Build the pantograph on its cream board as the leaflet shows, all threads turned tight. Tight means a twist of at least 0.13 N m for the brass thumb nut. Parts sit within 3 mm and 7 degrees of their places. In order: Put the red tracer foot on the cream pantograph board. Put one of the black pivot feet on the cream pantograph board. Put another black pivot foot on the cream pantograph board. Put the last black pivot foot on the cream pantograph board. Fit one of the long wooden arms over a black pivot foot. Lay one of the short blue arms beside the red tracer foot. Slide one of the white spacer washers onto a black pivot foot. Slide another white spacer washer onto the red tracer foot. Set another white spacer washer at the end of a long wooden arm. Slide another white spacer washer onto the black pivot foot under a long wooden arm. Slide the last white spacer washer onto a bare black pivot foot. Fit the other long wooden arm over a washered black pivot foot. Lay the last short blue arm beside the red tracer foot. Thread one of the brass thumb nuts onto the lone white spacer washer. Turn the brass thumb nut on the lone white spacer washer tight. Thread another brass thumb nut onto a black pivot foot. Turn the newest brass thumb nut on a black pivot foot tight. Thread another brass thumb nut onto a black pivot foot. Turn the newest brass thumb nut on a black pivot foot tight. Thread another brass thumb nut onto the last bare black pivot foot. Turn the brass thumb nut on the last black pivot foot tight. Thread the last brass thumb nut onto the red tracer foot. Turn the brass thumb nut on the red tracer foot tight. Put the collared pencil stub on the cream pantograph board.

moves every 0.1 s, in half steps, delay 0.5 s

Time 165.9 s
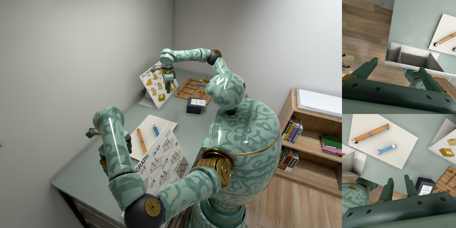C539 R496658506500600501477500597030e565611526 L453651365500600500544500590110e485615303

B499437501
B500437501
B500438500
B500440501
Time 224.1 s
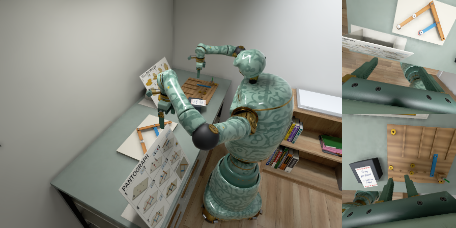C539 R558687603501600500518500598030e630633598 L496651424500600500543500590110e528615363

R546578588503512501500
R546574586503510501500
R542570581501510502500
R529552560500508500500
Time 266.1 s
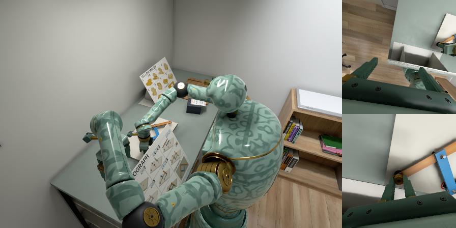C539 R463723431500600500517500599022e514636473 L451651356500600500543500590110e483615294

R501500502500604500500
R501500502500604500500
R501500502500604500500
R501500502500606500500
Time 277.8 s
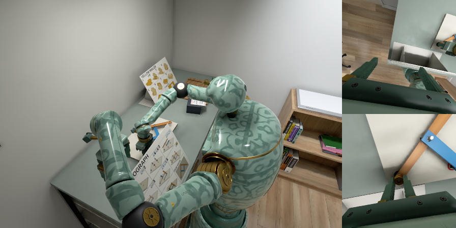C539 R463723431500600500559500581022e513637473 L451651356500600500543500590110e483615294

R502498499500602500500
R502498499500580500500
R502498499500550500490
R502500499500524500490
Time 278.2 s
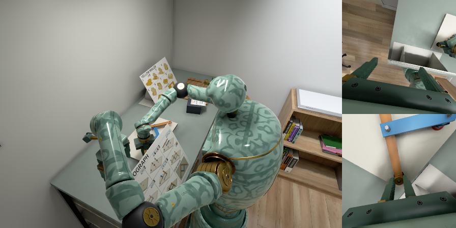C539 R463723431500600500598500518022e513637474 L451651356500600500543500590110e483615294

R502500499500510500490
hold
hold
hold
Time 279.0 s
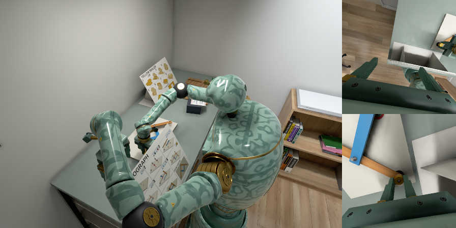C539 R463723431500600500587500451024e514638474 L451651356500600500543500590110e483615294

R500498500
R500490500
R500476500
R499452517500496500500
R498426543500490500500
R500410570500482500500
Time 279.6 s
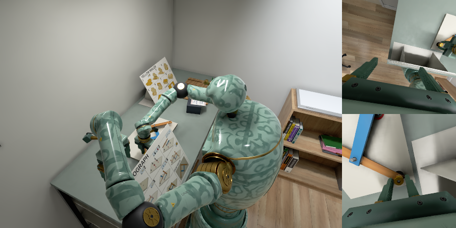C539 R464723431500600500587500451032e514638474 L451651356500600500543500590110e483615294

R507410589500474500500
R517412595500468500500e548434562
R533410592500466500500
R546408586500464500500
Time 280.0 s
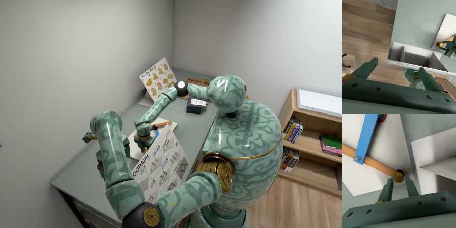C539 R463716433500600500588500453032e516632478 L451651356500600500543500590110e483615294

R555406583501462497500
R557406580501460497500
R557406580501462497500
R557408580502462499500
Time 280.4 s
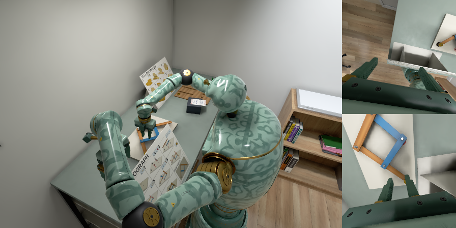C539 R465698451499600500596501471032e526618491 L451651356500600500543500590110e483615294

R560408583500460500500
R560420585499458498500
R565436592501456497500
R569458597501454497500
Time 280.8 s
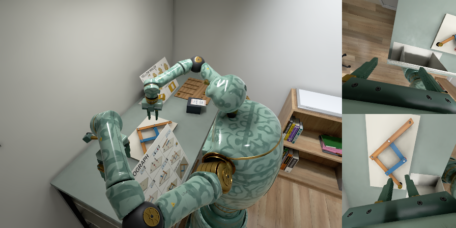C539 R476678469499600500600501498032e542607502 L451651356500600500543500590110e483615294

R569480599502452499500e580518545
R571494603502452499500e576540550
R572500602502452499500e573550547
R570502601501452497500e572550539
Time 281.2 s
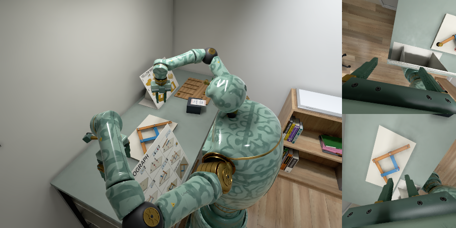C539 R488661486499600500596501526032e560601510 L451651356500600500543500590110e483615294

R570500601501452497500e565546531
R570500601502452499500e563542523
R572502600502452499500e559542518
R570514601502452499500e554544516
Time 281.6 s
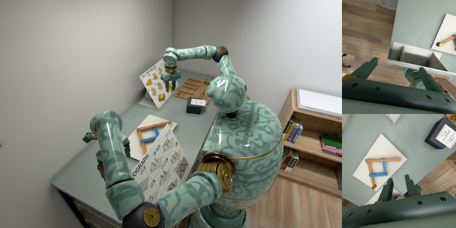C539 R502657507499600500582501557032e576607520 L451651356500600500543500590110e483615294

R570532601502454499500e553544512
R569556597501454497500e546556512
R565574592501458497500
R559586588502460499500
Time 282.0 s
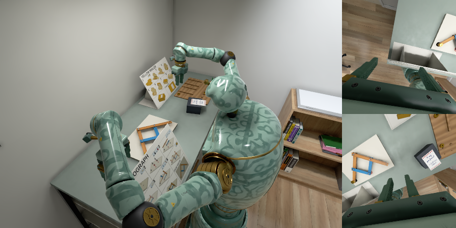C539 R517657527499600500558500582032e590617525 L451651356500600500543500590110e483615294

R559590586502460499500
R560590583502460499500
R559590581502462499500
R557592582502462499500
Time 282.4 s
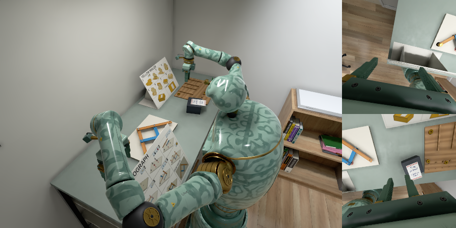C539 R531665547500600500528500596032e600628528 L451651356500600500543500590110e483615294

R557594582502462499500
R553596575502464499500
R545602563502470499500
R532604544502480499500
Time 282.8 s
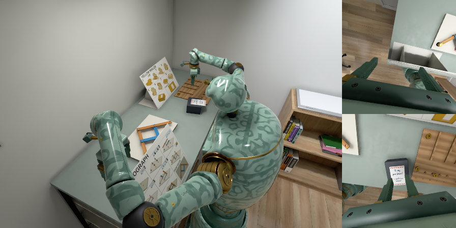C539 R543683565500600500499500600032e605636528 L451651356500600500543500590110e483615294

R517600524503490501500
R505580509
R501554502
R500530500502500499500
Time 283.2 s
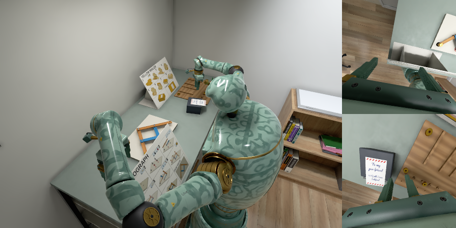C539 R554703581501600499473501596032e603640529 L451651356500600500543500590110e483615294

hold
hold
hold
hold
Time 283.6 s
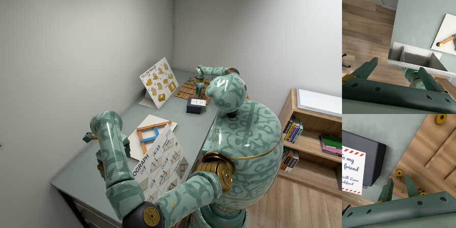C539 R558722585501600500466501594032e598644530 L451651356500600500543500590110e483615294

R500500500
hold
hold
R500500500
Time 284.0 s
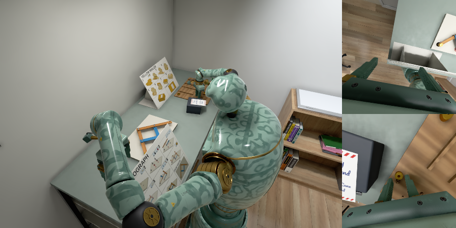C539 R557724585501600500466500594032e598645530 L451651356500600500543500590110e483615294

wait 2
R499504498
R501512497
R502524499
R502530499
R500526500
R500518500
hold
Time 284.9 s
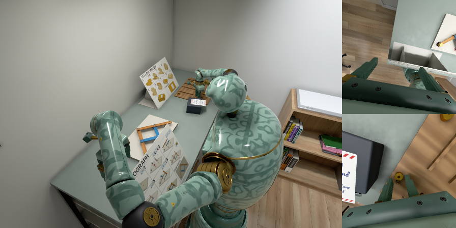C539 R557726585501600500466500594032e597645530 L451651356500600500543500590110e483615294

hold
hold
R500500500500500500468
hold
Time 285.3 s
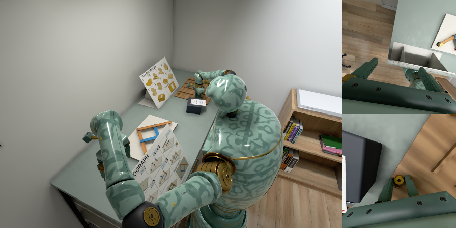C539 R557731585501600500466500594032e595647530 L451651356500600500543500590110e483615294

hold
hold
hold
hold
R501484497
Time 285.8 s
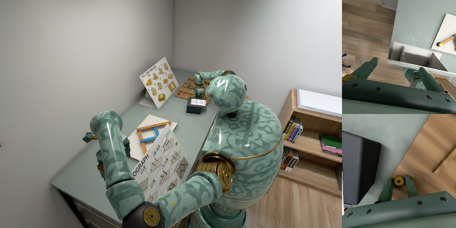C539 R558731585501600500466500594022e595648530 L451651356500600500543500590110e483615294

R500462500
R502430512
R502408525
R499406528500498500500
R494418519500496500500
R477446489502492499500
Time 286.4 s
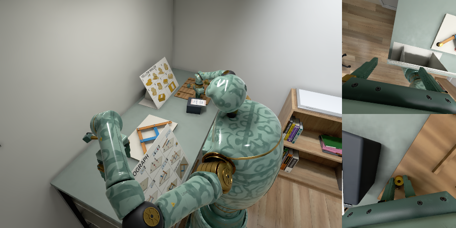C539 R557729585501600500466500594022e597646530 L451651356500600500543500590110e483615294

R459472453502486499500
R440490423500480500500
R428496404498476501500
R423500397498476501500
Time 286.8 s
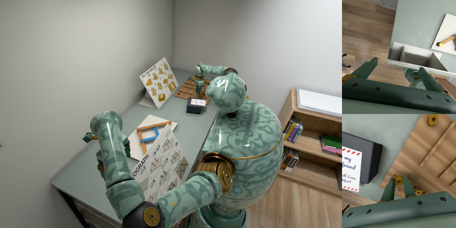C539 R557712590501600501465500594022e596641530 L451651356500600500543500590110e483615294

R420500394498474501500
R421500396498474501500
R420500394498474501500
R421500396498474501500
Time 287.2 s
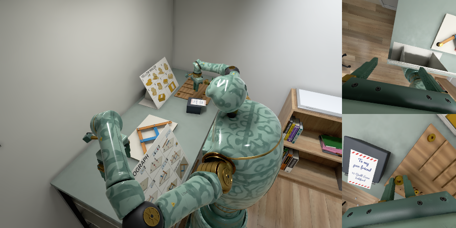C539 R547706579501600502455499589022e600640529 L451651356500600500543500590110e483615294

R421500396498474501500e446482501
R421500396498474501500
R422500395498474501500
R422500393498474501500
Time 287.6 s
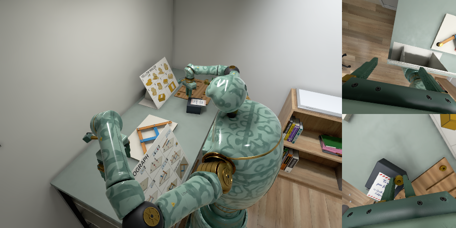C539 R531706557500600501439499580022e596639530 L451651356500600500543500590110e483615294

R421500396500474500500
R421500398500474500500
R421500396498474501500
R423500397498474501500
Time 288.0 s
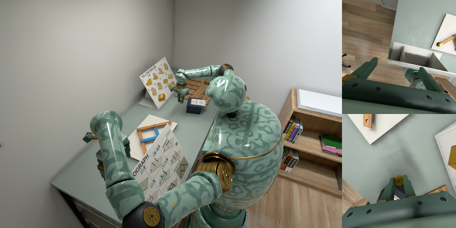C539 R514706536500600501426499567022e583636530 L451651356500600500543500590110e483615294

R421498398498474501500
R421498398501474502500
R421498398501468502500
R421500396498440501500
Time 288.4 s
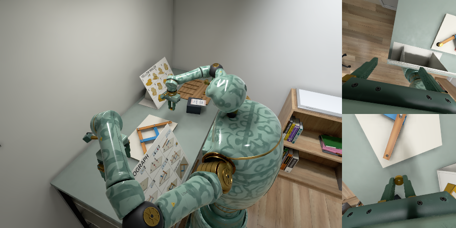C539 R497707514501600501414500552022e564634526 L451651356500600500543500590110e483615294

R421500398498412501500
R422504400499394503500
R424510401501388502500
R432532411500386500500
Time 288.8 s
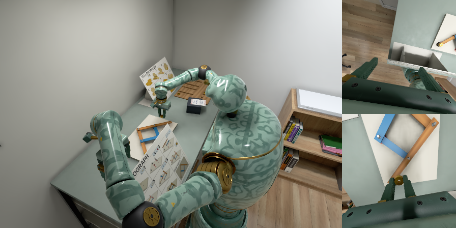C539 R481707493500600501406500534022e544634516 L451651356500600500543500590110e483615294

R444550428500390500500
R464550455499406503500
R483536480499430503500
R495518497501460502500
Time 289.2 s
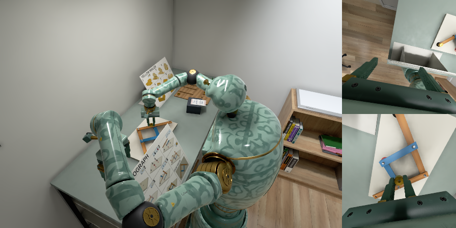C539 R464707471500600500404500471022e526635498 L451651356500600500543500590110e483615294

R500506500500480500500
R500500500500492500500
hold
hold
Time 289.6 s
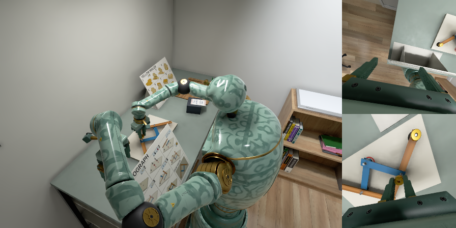C539 R454716458500600500447500415022e518641486 L451651356500600500543500590110e483615294

hold
hold
hold
R503504501
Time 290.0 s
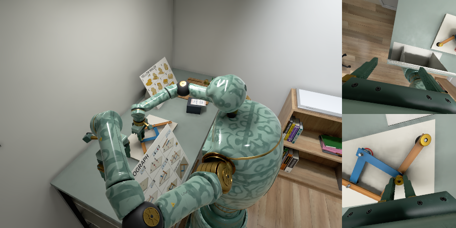C539 R454718457500600500460500408022e518642485 L451651356500600500543500590110e483615294

R503508501
R503510501500502500500
R502508499
R502506499
R500506500
R500506500
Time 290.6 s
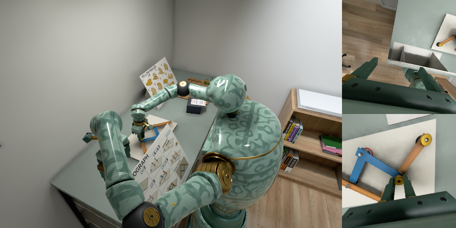C539 R454719458500600500460500408022e518642486 L451651356500600500543500590110e483615294

hold
R500500500
hold
hold
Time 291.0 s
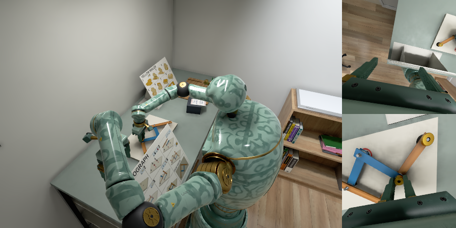C539 R454721458500600500459500409022e518644486 L451651356500600500543500590110e483615294

R500500500500542500500
R500500500501586502500
R500500500501606502500
R500500500500608500500
R500500500500608500500
R500500500500608500500
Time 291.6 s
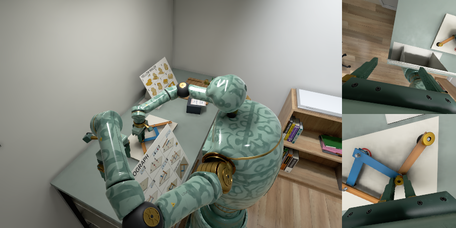C539 R454721458500600500457500410022e517644485 L451651356500600500543500590110e483615294

R500500500501608502500
R500500500501608502500
R500500500501608502500
R501500502498610501500
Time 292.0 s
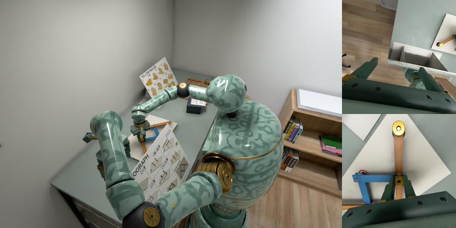C539 R454721458500600500407500464022e518645485 L451651356500600500543500590110e483615294

R501500502498608501500
R500500500500608500500
R500500500502608499500
R500500500501608502500
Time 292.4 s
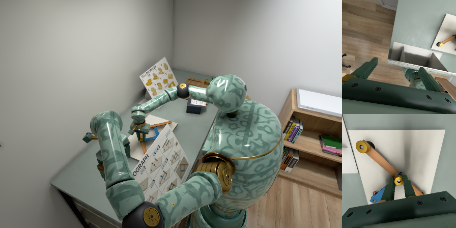C539 R454721457500600501409500541022e518646486 L451651356500600500543500590110e483615294

R501500502501608502500
R501500502500608500500
R501500502500608500500
R500500500500610500500
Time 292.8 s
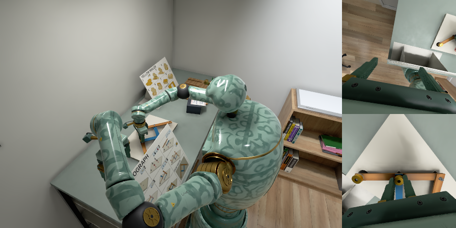C539 R454721458500600500464500593022e518648486 L451651356500600500543500590110e483615294

R500498500500608500500
R502498499500608500500
R502500499500608500500
R502500499500610500500
